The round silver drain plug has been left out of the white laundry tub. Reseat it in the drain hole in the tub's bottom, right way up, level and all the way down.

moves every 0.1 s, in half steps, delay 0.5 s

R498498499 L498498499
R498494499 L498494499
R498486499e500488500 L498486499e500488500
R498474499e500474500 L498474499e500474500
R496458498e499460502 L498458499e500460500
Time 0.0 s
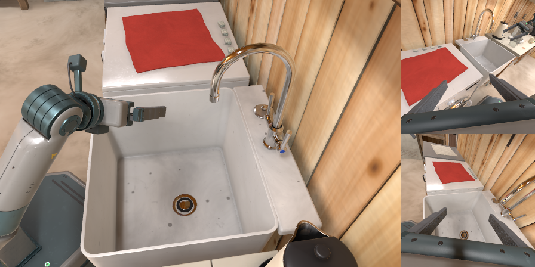C549 R466636389532563571594487469128e394652306 L392631538563560452463469412128e274630565

R496446498e503448499 L496446498e500450500
R496434498e509438495 L496434498e504442502
R498436499e506440496 L496436498e504442502
R498438499e505440498 L498436499e504442502
R498442499e502444501 L498442499e502444501
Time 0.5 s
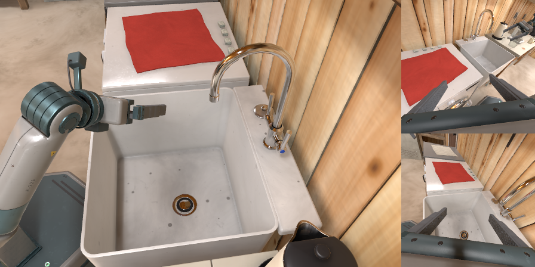C549 R466634389532563571594487469128e394650306 L392629539563560452463469413128e274628565

R498442499e502444501 L498442499e500444500
R498442499e500446500 L498444499e500444500
R499444497e500446500 L496444498e500444500
R499444497e500446500 L496444498e500446500
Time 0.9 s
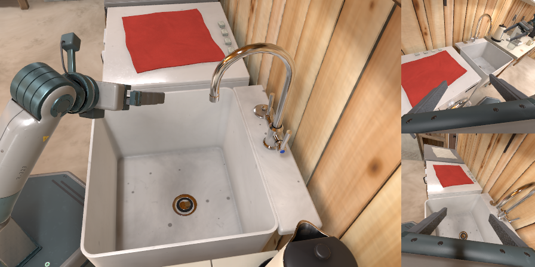C549 R466623389532563571594487469128e395639306 L391619538563560452463469412128e274617565

R498446499e500446500 L496444498e500446500
R496444498e500446500 L498444499e502446501
R496446498e500448500 L498446499e500448500
R496446498e500448500 L498448499e500448500
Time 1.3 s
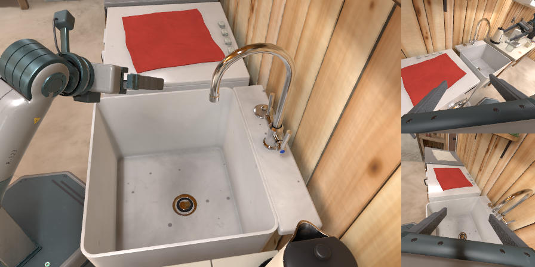C549 R466615389532563571594487469128e395631306 L392610539563560452463469413128e275610565

R498446499e502448501 L499446497e500448500
R498446499e502448501 L499446497e500448500
R498452499e498452504 L498450499e501450498
R498462499e493460506 L496462498e497458497
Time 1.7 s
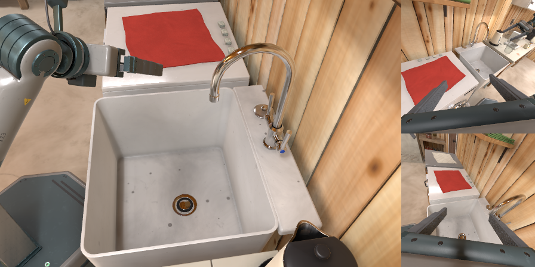C549 R466605389532563571594487469128e395620306 L392600539563560452463469412128e274598565

R498476499 L496476498
hold
R496496498
hold
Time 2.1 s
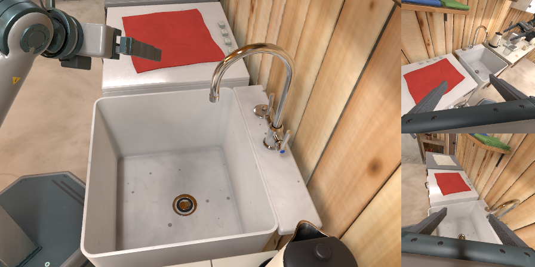C549 R466597389532563571594487469128e395613306 L392592538563560452463469412128e274591565

hold
R497518497500500500490
R498540495500500500481
R499568493
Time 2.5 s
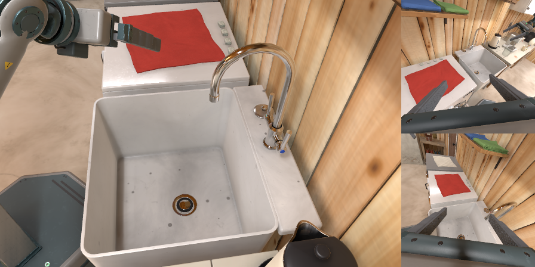C549 R466592389532563571594487469128e394608306 L391587538563560452463469413128e274586565

R499588493500500500490
R502608496500504500500e434566553
R506622500500508500490e429572565
R513630505500512500500e431574575
R516632513498516499491e436570579
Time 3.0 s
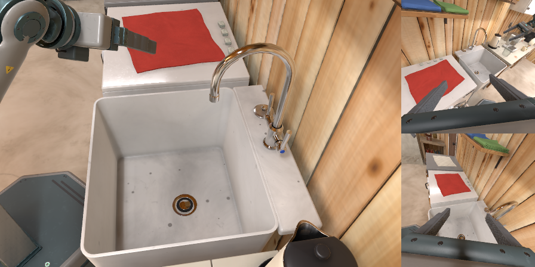C549 R466595388532563571594487469109e392610307 L392587538563560452463469413128e274586565

R523630523498520499500
R528626531498522499490
R537620542500524500500
R544616551500526500490
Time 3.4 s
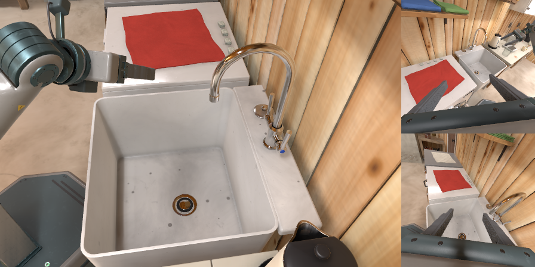C549 R467612388533563571594487468089e381620315 L392587538563560452463469412128e274586565

R552606561500530500500
R557596570497532501491
R564582579497532501500
R568570585498532499490
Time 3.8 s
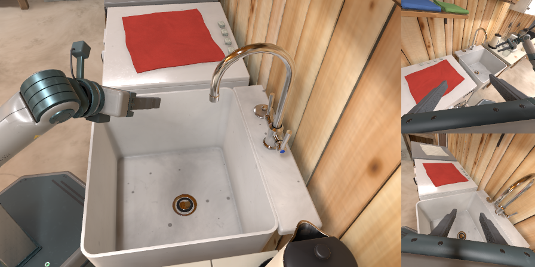C549 R471634391541562567590486458070e371632329 L391587538563560452463469412128e274586565

R575560590500534500500
R578550592499534502500
R582540593497534507500
R585532592494536515500
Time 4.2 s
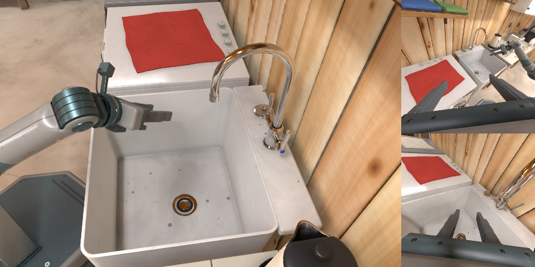C549 R479653401551562560582487444051e368643348 L391587539563560452463469412128e274586565

R587524591493536521500
R591518588494536526500
R595510584493534527500e622480649
R598506576492528529500e632462649
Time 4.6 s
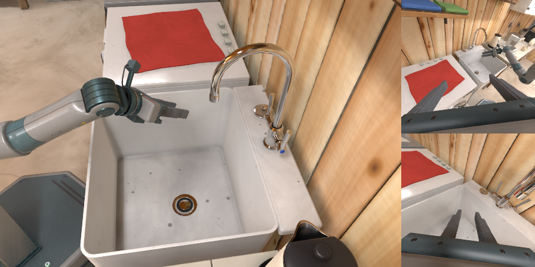C549 R493666419562563547568487428041e375653379 L391587539563560452463469412128e274586565

R605500566491522531500e641440660
R607500554493516532500e648416664
R604498535493512532500e646408633
R595500516494510530500
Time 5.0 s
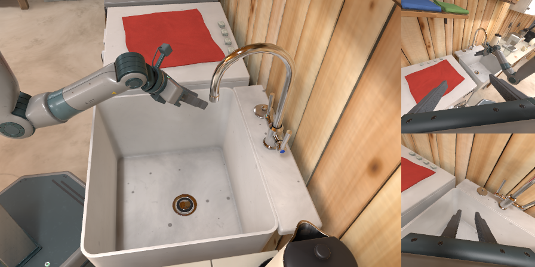C549 R507670433562570534556491417041e387654401 L391587539563560452463469412128e274586565

R578500494494508524500
R561502480497506516500
R536500481499504508500
hold
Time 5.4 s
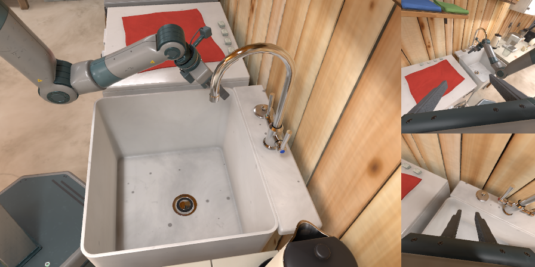C549 R527671446551583522543497410041e415642433 L391587539563560452463469412128e274586565

hold
hold
R498498499500500500500
hold
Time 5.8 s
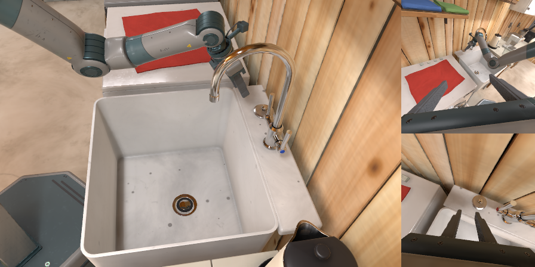C549 R539672447541590517540500408041e430634437 L392587539563560452463469412128e274586565

Re502490516
Re501476544 L499498497
R500498500e500460572
Re502448583
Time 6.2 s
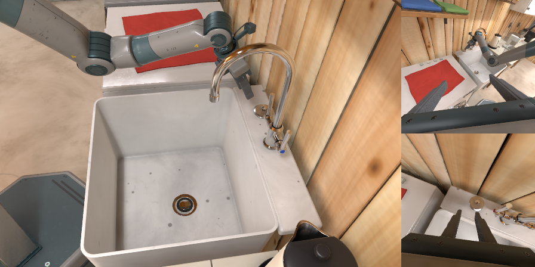C549 R541672445539590517539500408041e432633436 L391587539563560452463469412128e274586565

Re505440585
Re507434581
Re511430576
Re515426572
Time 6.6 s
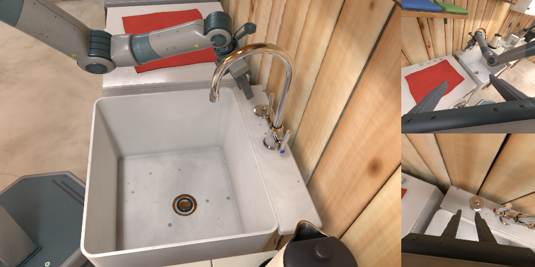C549 R541672445539590517539500408041e432630442 L392587538563560452463469412128e274586565

Re519422567
Re522418561
Re525414554
Re527412548
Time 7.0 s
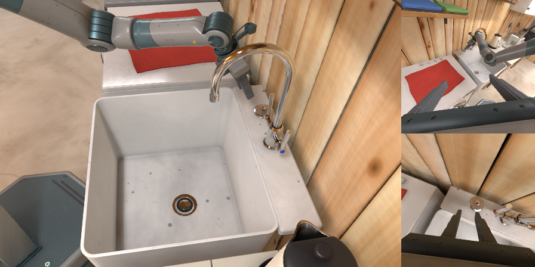C549 R541672445539590517539501408041e433620456 L391587539563560452463469413128e274586565

Re527418538
hold
hold
hold
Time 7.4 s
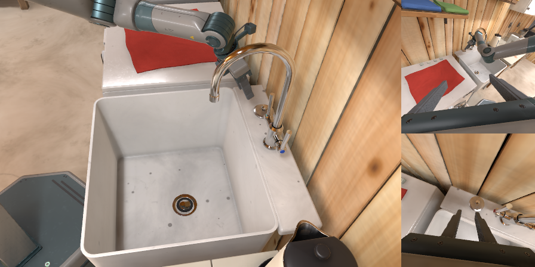C549 R541672445540590517539500408041e436610464 L391587539563560452463469413128e274586565

hold
R513502495499508502500
R527508492498516504500
R541516489498528506500
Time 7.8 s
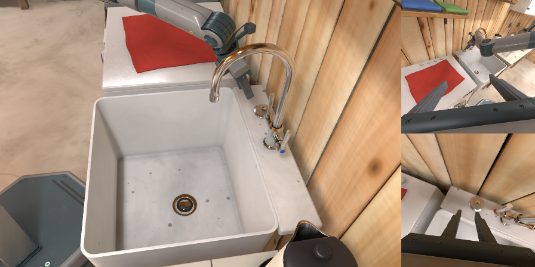C549 R541672446540590517539500408041e440596471 L391587539563560452463469413128e273586565

R547522487498534506500
R549530486499540508500
R549538488499540508500
R547548492500530506500
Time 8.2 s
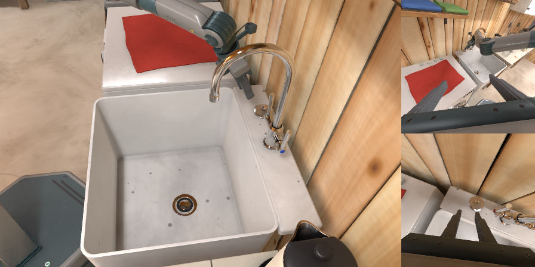C549 R542673445539591516537500407041e440596471 L391587539563560452463469413128e273586565

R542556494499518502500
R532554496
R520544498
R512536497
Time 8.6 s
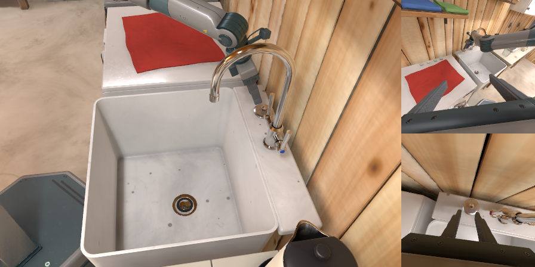C549 R551678443537593506515500401041e448594465 L391587539563560452463469413128e273586565

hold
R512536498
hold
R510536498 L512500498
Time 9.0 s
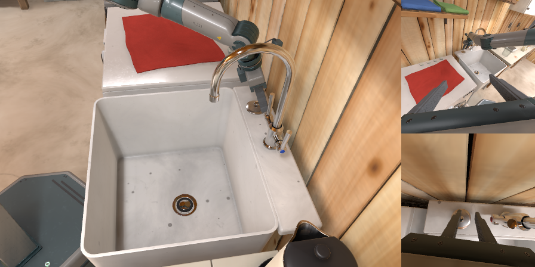C549 R557684443536593503508500400041e453596459 L391587538564560452462469413128e274586565

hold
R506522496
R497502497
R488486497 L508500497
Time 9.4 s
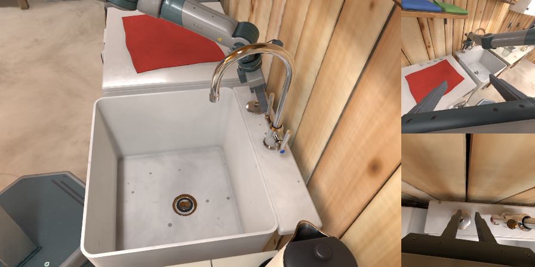C549 R557684443536593504508502400041e455596456 L390587539564560452462469413128e274586565

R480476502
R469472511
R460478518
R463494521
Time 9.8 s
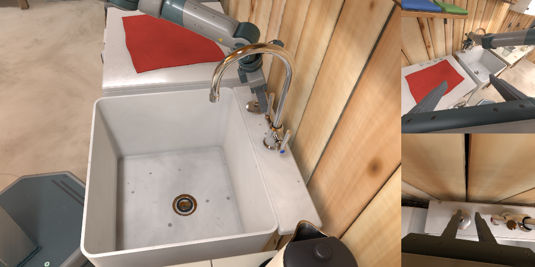C549 R557684443535593505508502400041e455596457 L391587539564560452463469413128e274586565

R474512520
R490526513
R504530506
R511528500
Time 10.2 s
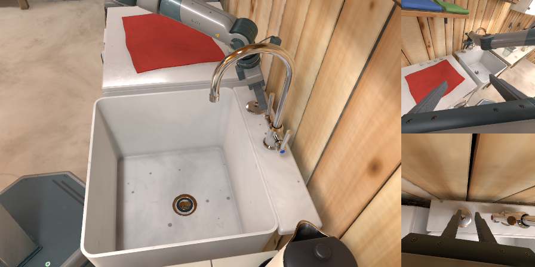C549 R554681445536593503507500400041e450594464 L392587539563560452463469413128e274586565

R510524498
R505516498
hold
hold
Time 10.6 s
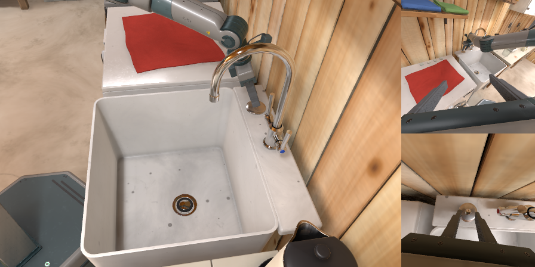C549 R550684448536593502507500400041e447596465 L391587539563560452463469413128e273586565

L498498499
hold
hold
hold
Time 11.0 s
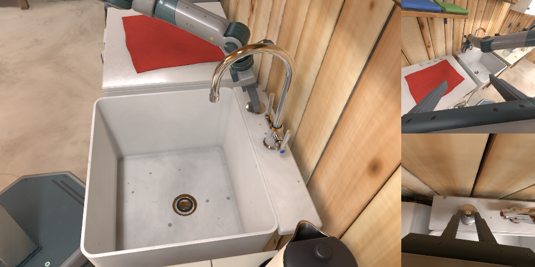C549 R552688447536593502507500400041e448598463 L392587538563560452463469413128e274586565

hold
R497496497
hold
R497496497
hold
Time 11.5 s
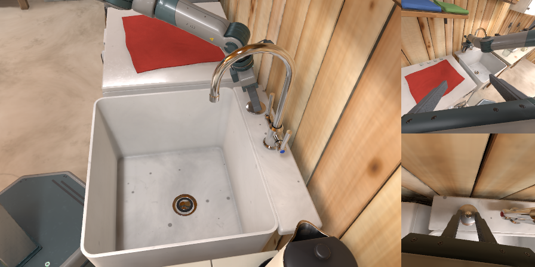C549 R552688447536593502507500400041e448598462 L391587539563560452463469413128e273586565

hold
R499498497500500500460
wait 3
R496496498
R484488497
R467476495e479486530
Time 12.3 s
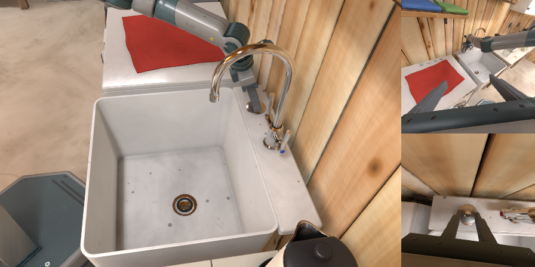C549 R552688447536593502507500400029e448598463 L391587539563560452463469413128e274586565

R445462492500502500500
R426456486500506500500
R402466476500510500500
R389482464500514500500
R385516454499516502500
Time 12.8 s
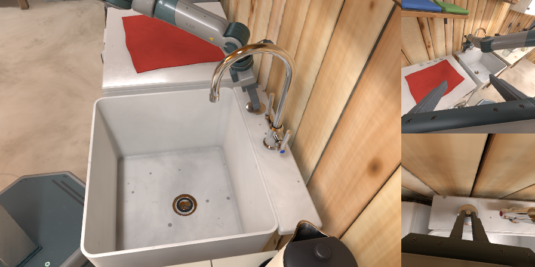C549 R551687447536593502507500400019e447597465 L392587539563560452463469413128e274586565

R393548446499516502500
R407580443499516502500
R423598446499516502500
R436610451500516500500
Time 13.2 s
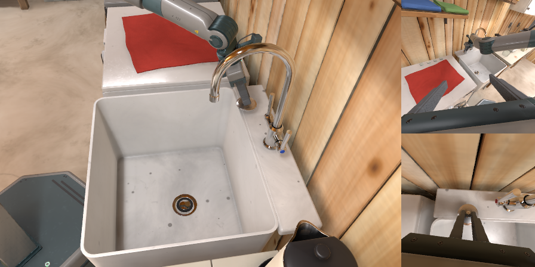C549 R538681445537593502504500400019e436595475 L391587539563560452463469413128e274586565

R443616456500514500500
R447620462500512500500
R449624467500510500500
R451624473500510500500
